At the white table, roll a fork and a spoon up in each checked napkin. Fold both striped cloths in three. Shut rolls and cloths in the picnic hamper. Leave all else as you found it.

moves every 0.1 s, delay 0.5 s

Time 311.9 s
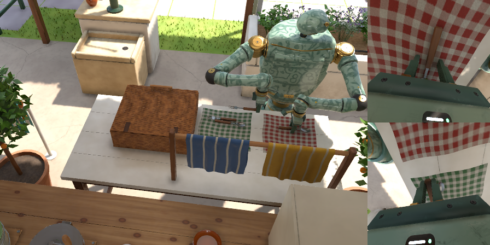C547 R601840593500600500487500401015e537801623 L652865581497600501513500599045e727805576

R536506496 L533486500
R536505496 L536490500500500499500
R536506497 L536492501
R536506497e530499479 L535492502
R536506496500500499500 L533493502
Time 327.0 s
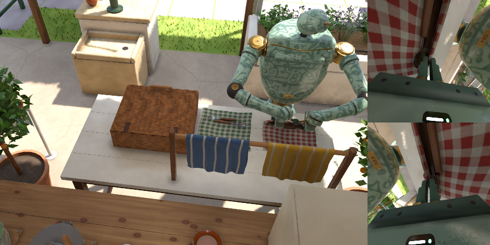C547 R630858590508582557489558419006e566807600 L670859584508582557510442581007e734800576

R500501499504500500500 L500501499504500499500
hold
hold
hold
hold
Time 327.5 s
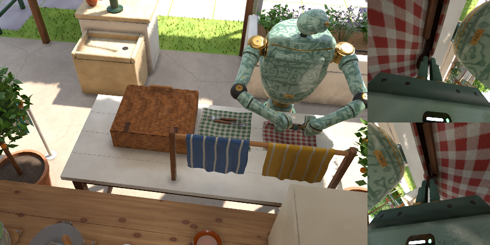C547 R630859588509573567491568427006e571807598 L670859582509573567509432573007e729801575

R500499498 L500499498
R499499496 L500498496
R499498493 L499497493499500501500
R499498492499500500500 L498497491
R499499491 L498499490499500500500
R499500491 L499501491499500500500
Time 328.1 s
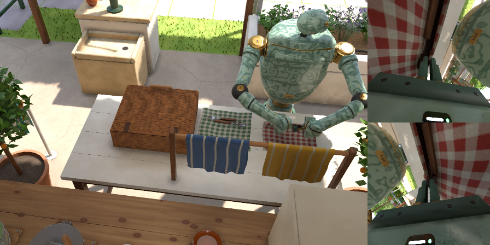C547 R630860587509571570491570430006e572807597 L670860582509571570509429570007e727802575

R500501493499500500500 L500501494
R500501496 L499500496
R500500498
L500500500
hold
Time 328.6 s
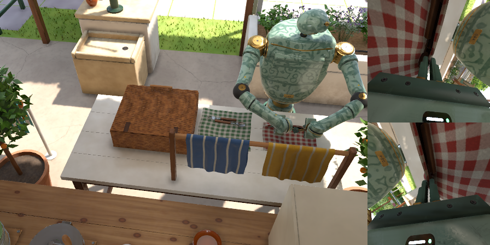C547 R629859583509572569491570429006e574805596 L669859578509572569509430571007e725801575

hold
hold
hold
R500500501500500500513 L500500501500500500513
hold
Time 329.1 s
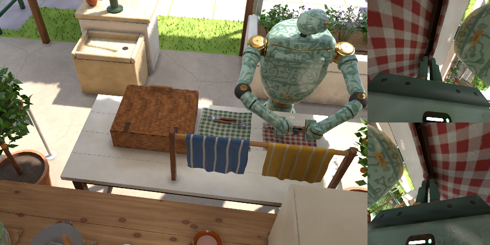C547 R629860581509572569491569429006e576804595 L669859576509572569509431571007e724801575

hold
L500499500
hold
hold
hold
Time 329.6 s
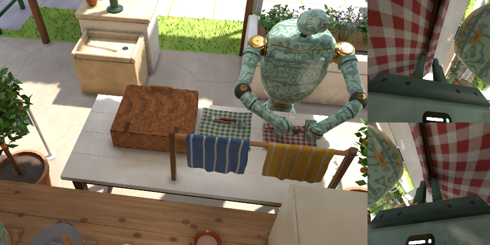C547 R629860581509572569491569429019e576804595 L669860576509572569509431571020e724801575

hold
R499498494499500500510 L499499495499500500510
R498497487498500500500 L498498488497500500500
R498495482495500500500 L497496483494500501500
R498494481492500501500 L497495481492500501500
R498493482490500501500 L498494482490501501500
R498494485489500501500 L498494485489500501500
R498494487489500501500 L498494487489500502500
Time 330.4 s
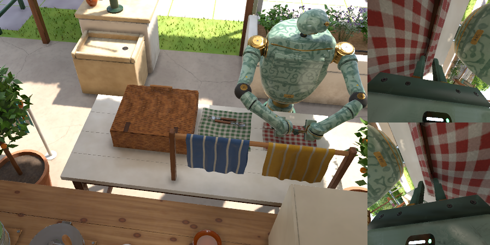C547 R629859580509572568490569428029e576804595 L669859575509572569509431572020e723800574

R498495488489500502500 L498494488489500502500
R498496488489501502500 L499495488489500501500
R499497488489500501500 L499497488489500501500
R499498488489500501500 L498498488490500502500
R498499487489500502500 L498499487490500502500
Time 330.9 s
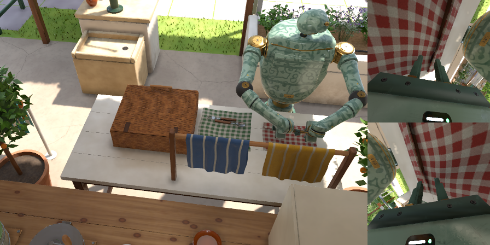C547 R628857570508582557490558419029e577799593 L667857565508582557511443581030e722797574

R498499487489500502500 L499500487489500501500
R498499487490500501500 L499500487489500501500
R498500487490500501500 L498499487489500501500
R498500487489500501500 L498499487489500501500
R498500486489500501500 L498499487489500502500
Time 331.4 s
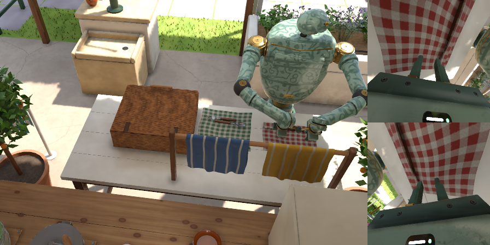C547 R627855563506592539488539409029e573797594 L666855558505592539512461591030e726795573

R498499487489501501500 L498500487489500502500
R499499488489501502500 L499500487490499501500
R499500489490500502500 L499500488491499501500
R499500491493500501500 L499499492493500501500
R499500495496500500500 L499499495495500501500
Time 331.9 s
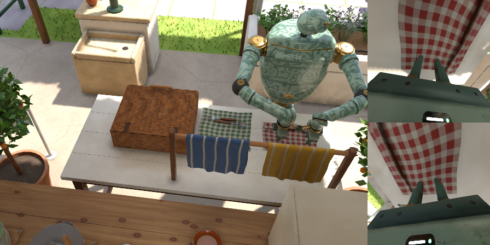C547 R626855555503598520488520403029e571796595 L665855550503598519513481597030e728795574

R499499498498500500500
R500499500 L500500500
hold
hold
R499503499500500500506 L500503499500501500506
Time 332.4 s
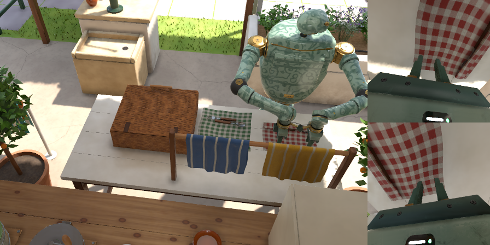C547 R625855549501600502487502401029e570796595 L665855544501600502513498599030e730796574

R499508497 L500507497
R500512495 L499511495
R500515495499500501500 L499514495
R500517496 L499516497
R500516498 L500515499
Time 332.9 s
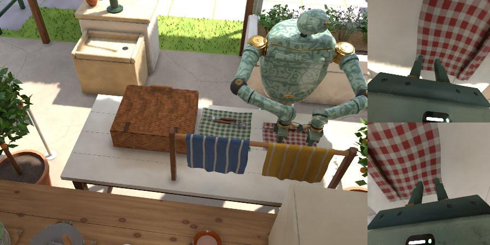C547 R625855548501600500487500401029e569796595 L665855543500600500513500599030e730796574

R500512500 L500511500
R500507500 L500507500
hold
hold
hold
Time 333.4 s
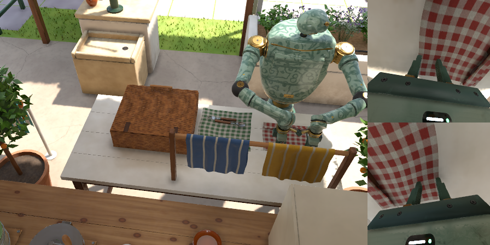C547 R624862546499600500487500401035e572800595 L664862541500600500514500599036e728800575

R500500501 L500500501
R500502501 L500501501
R500503500 L500502500
R500502500 L500503500
R500503500 L500503500
hold
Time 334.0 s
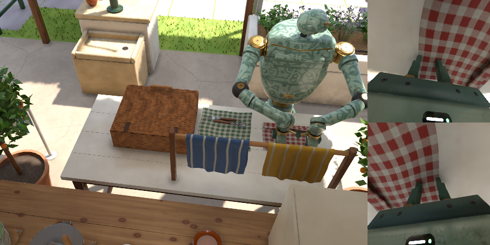C547 R624866545500600500487500401035e572802596 L664865540500600500514500599036e727802575

hold
hold
R500503500500500500497 L500503501500500500497
hold
L500503500501500500497
R500502501500500500497
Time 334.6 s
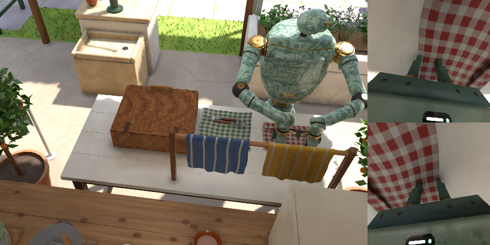C547 R624866545499600499487499401035e573802596 L664866540500600500514500599036e727802575

L501503500500500500497
R500503500501500499497 L501502500
L501502501500500500497
R500502500500500500497
L500503500501500500497
R500503501500500500497
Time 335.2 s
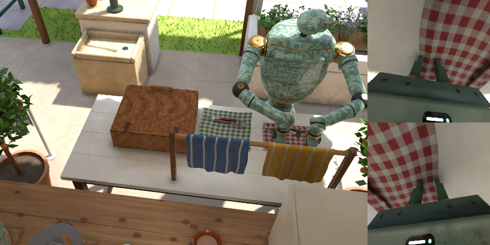C547 R624866545499600499487499401030e572802596 L664866540500600500514500599030e727802575

L500503501500500500497
R500503501501500500497
L501502501501500500497
R500502501500500500497
L500503500500500500497
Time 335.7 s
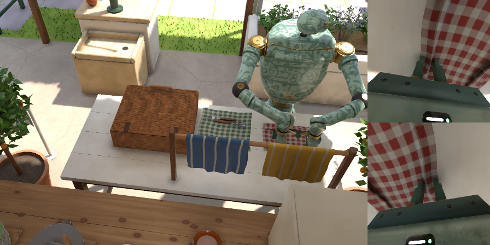C547 R624866545500600499487499401024e572802596 L664866540500600500514500599022e727802575

R500503501500500500497
L500503501500500500497
R499503500501500500497
L501502501501500500497
R500503500500500500497
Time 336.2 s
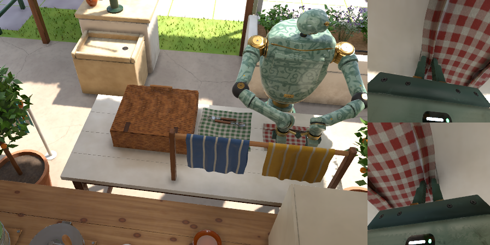C547 R625866545500600499487499401016e572802596 L664866540500600500514500599016e728802575

L500503500
hold
hold
hold
hold
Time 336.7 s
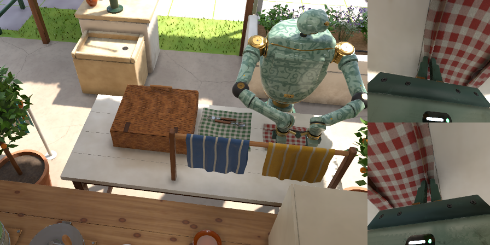C547 R625866545500600500487500401010e573802596 L664866541500600500514501599008e728802575

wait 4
L500502500
hold
L500503500
hold
hold
R500498502 L500498501
R500493503501500500500 L501493502
R500486504 L501487503
R500481507 L501482506
R500480509 L501481508499499500500
R501482511499500500500 L501483510
R502484512 L502484512499500500500
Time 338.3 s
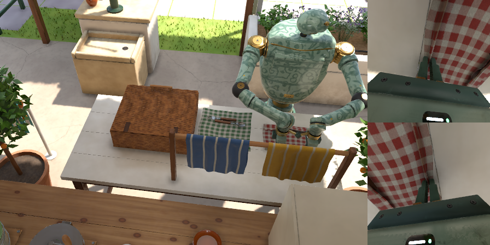C547 R625866546500600499487499401006e572802596 L664866541500600500514500599008e728802575

R502485514499500500500 L502485513498500500500
R502487515498500500500 L502487515
R501488516 L503488516499500500500
R502491517499500501500 L503491518498500500500
R502493518498500501500 L503493519
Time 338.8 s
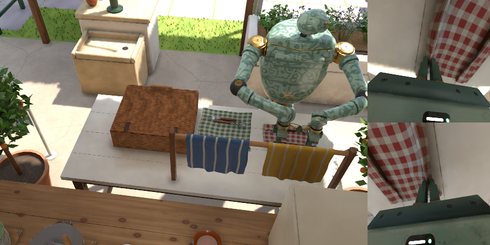C547 R625857549500600499487499401006e569798596 L664857544500600499513501599008e731797574

R502495520 L503495519499500500500
R502497520499500500500 L502497519498501499500
R502498520499500500500 L503498520
R502498520498500501500 L503498520499500500500
R502499520 L503498520
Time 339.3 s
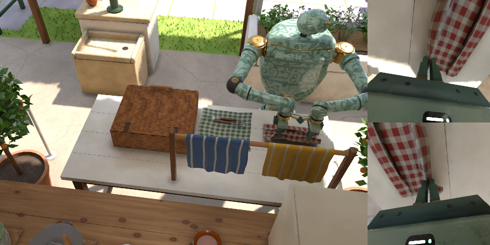C547 R626850556500600496487496401006e564795598 L666851551499600496513504599008e736793575

R502499520499500500500 L503499520499500500500
R502499521499500500500 L503500520498500500500
R502500521 L503500520
R502502520499500501500 L503502520499500500500
R502505519 L503505519499500500500
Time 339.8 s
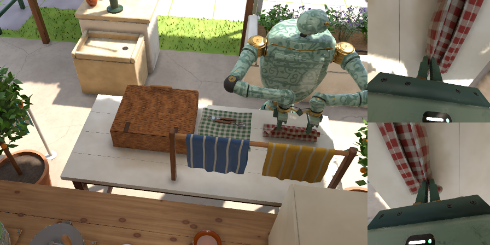C547 R627848568499600492487492401006e560795600 L667848563499600492513508599008e740791575

R502507518499500500500 L503507518499500500500
R502509518499500500500 L503509518
R502511517499500500500 L503511517499500499500
R502512516499500501500 L502512516e498510500
R502512515498500501500 L502512515498500500500e499513501
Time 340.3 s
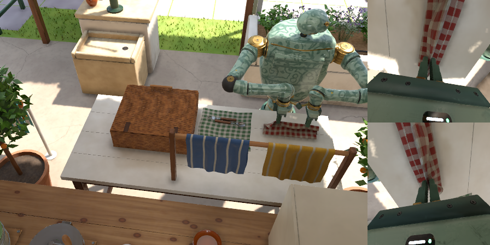C547 R629848579499599490487490401006e559796601 L668849573498599489513511599008e742790576

R502512515 L503513515
R502512514498500500500 L503513514498500500500
R501513512498500500500 L502513512498500500500
R500510509 L501510508498500500500
R500507505499500500500 L501506505
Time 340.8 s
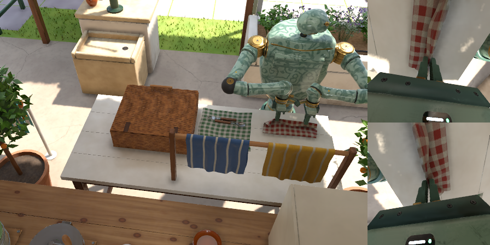C547 R630854588498599487487487402006e558801602 L670854583499599487513513598008e742793576

L501503503
hold
hold
hold
R500500503500500501500 L501499502
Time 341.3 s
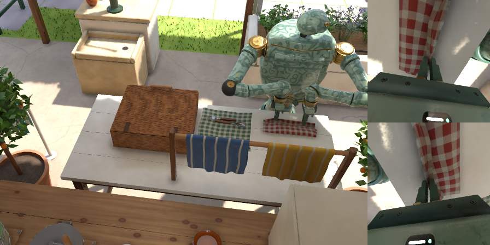C547 R631860595498599484487484402007e559805603 L670861589498599483513517598008e741799577

R500500505 L501500505
R501500507 L501500507
R501501509 L501501508
R501502510 L502501509
R502502509499500501500 L502501510
R501502509 L502502509
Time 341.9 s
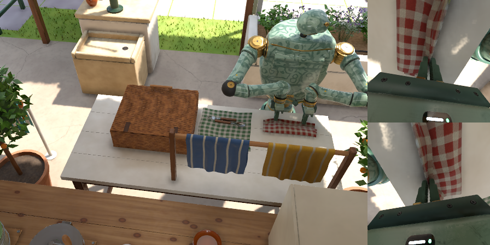C547 R631861596498599483487483402007e559806603 L671861590498599483513517598008e741799577

R501502509 L502503509
R501503509e502498498 L501503509
R500503508e502496498 L501503508
R500502506e501497498 L501502506
R500501504e501499498 L501501504
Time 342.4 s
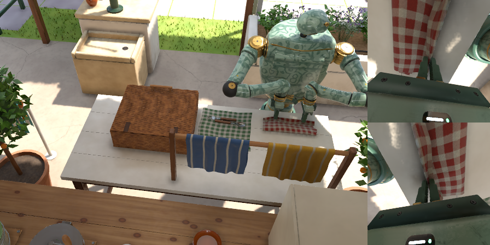C547 R632862600497598483487482402007e561807603 L671862595498598483513517598008e739800577

Re501499499
R500500501
hold
hold
hold
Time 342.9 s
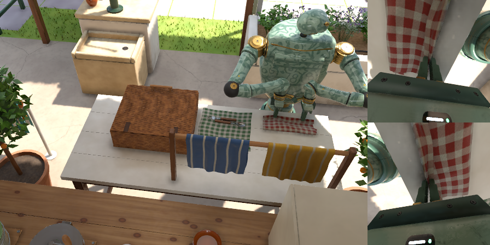C547 R632864604497598482487482402007e562806602 L672864599498598483513517598008e738801577

R500499500500500500523 L500500500499500500523
hold
hold
R500500500
hold
hold
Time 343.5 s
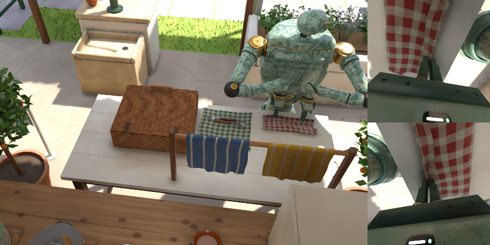C547 R632864604497598482487482402007e562806602 L672864599498599483513517598008e738801577

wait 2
R500493502501500500500 L501493502501500500500
R500486503502500500500 L501486503502500499500
R501480502504500499500 L502480502504500499500
R502477500506500499500 L504477500506500499500
R505481493506500499500 L510482493507500499500
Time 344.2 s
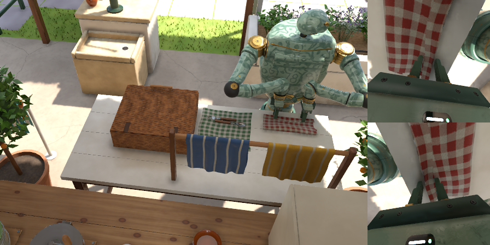C547 R632864604497598482487482402030e562806602 L672864599498598482513518598031e738801577

R509488487506500499500 L516488486507500500500
R511492484506500499500 L519492482506500500500
R512494482506500499500 L520494481505500499500
R512497481504500499500 L519497480504500499500e525501512
R513499480503500500500 L518499479503500500500
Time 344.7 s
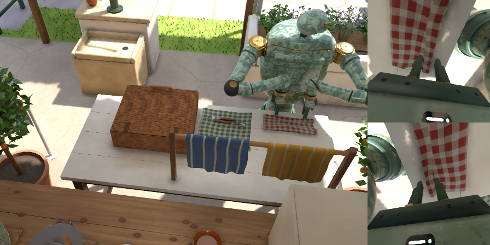C547 R633856605498599488487488402030e562803601 L673856600499599488513512598031e739794575

R514501479 L517500479
R515502478 L517500478
R515503478 L515501478
R514504480 L513502480
R511504486 L509502486
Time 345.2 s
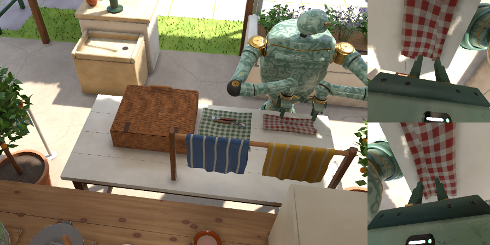C547 R638852596500600499487499401030e566801598 L683852590500600499513501599031e755792581

R507503491 L505502492
R503501496 L502501496
hold
hold
hold
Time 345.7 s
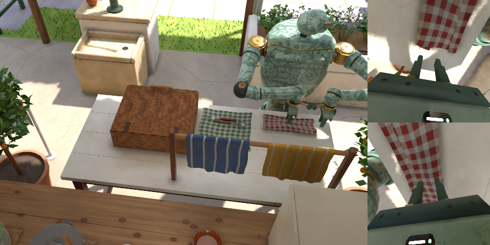C547 R646853584499600501487501401030e575801594 L691852578500600501513499599031e764792586

R500497501 L500496501
R500490501e499489502 L500489501e499485501
R500481501e500479505 L500481501e499474502
R500476501e500475506 L500476501e498470503
R500478501e500476505 L500477501e498472503
R500482500e500479505 L500481499e498475503
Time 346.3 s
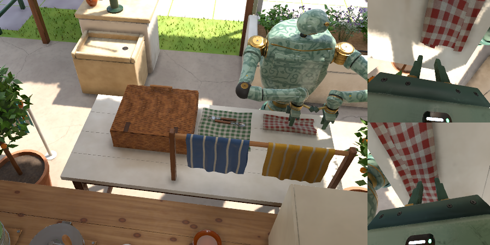C547 R648854582499600500487500401030e577801594 L693853576500600500513500599031e764792587

R500488500e501484505 L499489499e498481503
R500496500e500493503 Le498491501
L500500501
hold
hold
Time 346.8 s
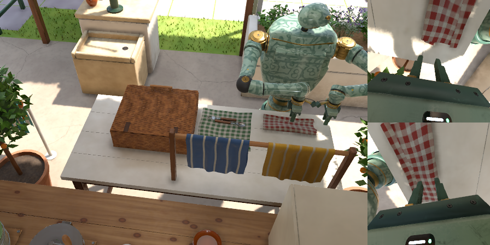C547 R648844582499600500487500401030e577790595 L693843576500600500513500599031e764780588

hold
B500499500
B500493500
B500484500
R498499501500500499500 B500475500
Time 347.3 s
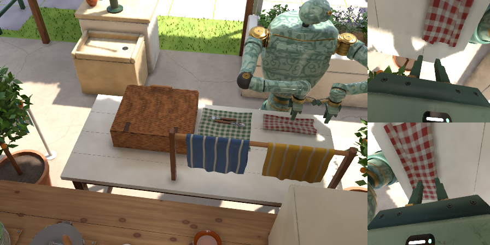C547 R648842581499600501487500401030e577787597 L693841576500600501513499599031e763775589

B500467500
B500459500
B500453500
B500447500
B500443500
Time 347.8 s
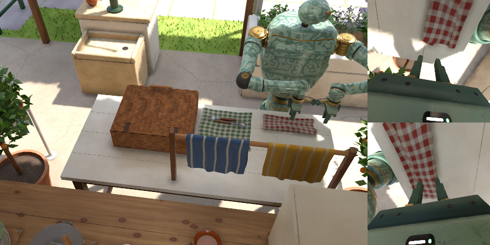C547 R646842582499600500487500401030e574786597 L690841576500600500513500599031e760775589

B501440500
B501439500
B500440500
B500442499
B500444499
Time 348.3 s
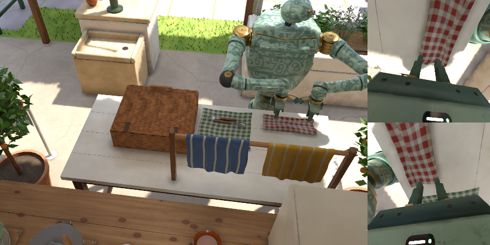C547 R625842585500600501487501401030e551787600 L670841579500600500513500599031e737775592

B500448500
B500454500
B500461500
B500468500
B500477500
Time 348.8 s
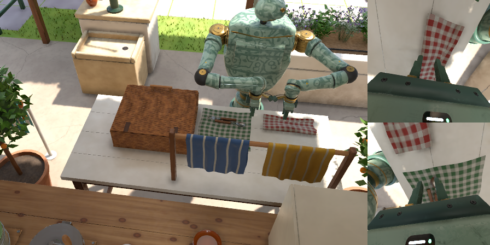C547 R592842589500600501487501401030e518787604 L637841583500600500513500599031e704775596

B500486500
hold
hold
hold
hold
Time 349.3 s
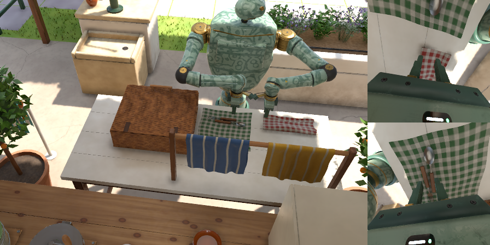C547 R567842592500600501487501401030e494787608 L611840586500600500513500599031e681775599

hold
hold
hold
R497500505500500500506 L495501505500500500506
R493501509 L488502510
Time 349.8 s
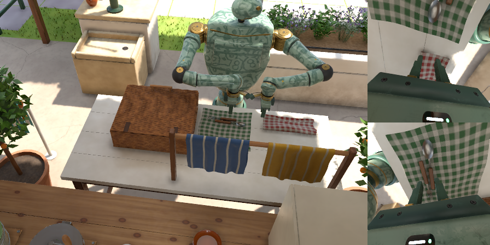C547 R562842593500600501487501401030e491787608 L607841587500600500513500599031e677775600

R489503513 L483504515
R487505517 L480506517
R487507518 L478508518
R487508517 L478509518
R486510516 L478511518
